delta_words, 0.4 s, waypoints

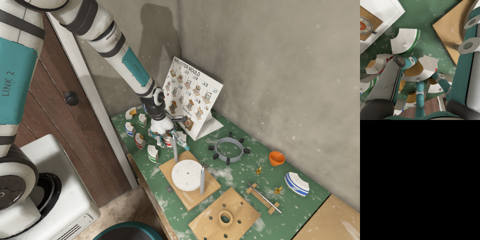R -91 585 542, 11 99 7, -84 13 -53, 39, tips 0 -25 150, 115 -37 127, 18 25 146, -16 22 129, -50 -16 147. Base. Camera 645, -4 66 75, 100 6 0

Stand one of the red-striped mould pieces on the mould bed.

R right 8 up 100 near 10 tipnear 1 cw 10 tipleft 1 close 11t500502499i500500500m502503501r501497504l499500500 B500500500
